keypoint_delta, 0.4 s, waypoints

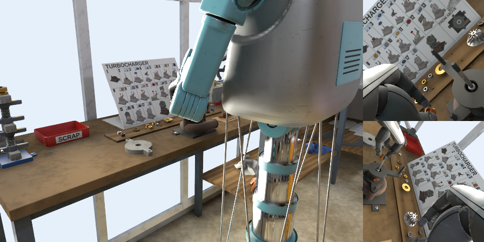R 191 204 1320, 0 100 0, -100 0 3, 11, tips 15 29 124, 15 65 125, 6 44 75. L -13 298 1125, 0 100 0, 66 0 -75, 1, tips 15 -35 125, 16 -58 126, 6 -44 64. Base. Camera 406, 0 30 95, 100 0 0

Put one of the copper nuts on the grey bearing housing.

R500500500504500500495500500t500501500i500499500m500500499 L527504503497501502503501496t501492498i501508498m500499499 B500500500
